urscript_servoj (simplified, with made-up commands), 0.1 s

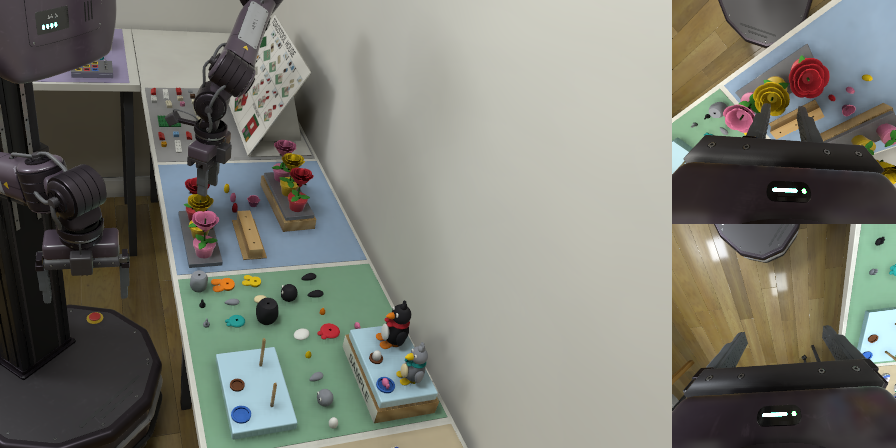R joints -10 2 -2 117 5 -107 42, 390 -224 173, 0 0 -100, 71 71 0, 110. L joints 61 57 -95 122 -71 -29 162, 309 198 146, 0 -1 -100, -19 98 -1, 38. Torso joints 878. Base. Camera 1048 -773 975, -32 74 -59, 85 49 16
right: servoj([-0.1772, 0.0301, -0.0329, 2.0445, 0.0893, -1.8674, 0.7376])
right: rq_move(0)
left: servoj([1.0688, 0.9992, -1.6663, 2.1322, -1.2445, -0.5031, 2.8219])
left: rq_move(166)
set_torso([0.878])
set_base([0.000, 0.000, 0.0000])

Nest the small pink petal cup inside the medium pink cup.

left: servoj([1.0553, 1.1533, -1.6562, 2.1304, -1.1751, -0.4643, 2.6428])
set_base([0.000, 0.000, -0.0001])
